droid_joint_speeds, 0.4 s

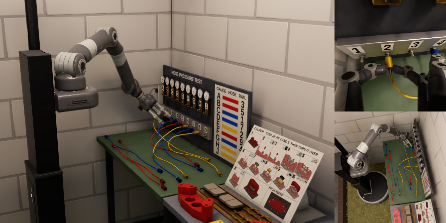R joints -43 70 -4 78 106 -37 49, 720 359 112, 68 -15 -72, -22 -98 0, 9, tips 0 -19 158, 30 106 172, 0 14 161, -30 95 176. Torso joints 987. Base. Camera -509 -1946 830, 47 85 -26, 88 -48 -1

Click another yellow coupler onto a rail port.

[0.08, 0.06, 0.05, -0.16, 0.08, -0.02, -0.18, 1.00, 0.000, 0.014, -0.008, 0.000, 0.000, 0.000, 0.000, -0.026, -0.020, 0.000, -0.003, 0.001, 0.000, -0.001, 0.000, 0.002]
